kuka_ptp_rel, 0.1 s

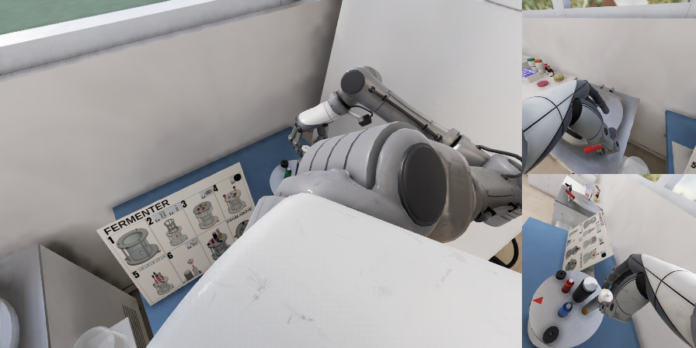R joints -49 42 51 123 94 -76 -48, 192 -599 1069, 2 2 -100, 88 47 3, 21, tips 15 30 134, 26 68 135, 7 67 135, -11 46 60. L joints 50 80 -85 134 4 -41 132, 538 203 1123, 12 -56 -82, -98 -21 0, 18, tips 16 -27 122, 18 -75 123, 7 -47 80, -11 -43 71. Torso joints 921. Base. Head -64 52. Camera 84 -67 1613, 27 -55 -79, -90 -44 0

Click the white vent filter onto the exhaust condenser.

R: PTP_REL {A1 0.01, A2 -0.18, A3 -0.21, A4 -0.15, A5 -0.14, A6 0.08, A7 -0.30}
R: GRIP(5.6)
L: GRIP(17.4)
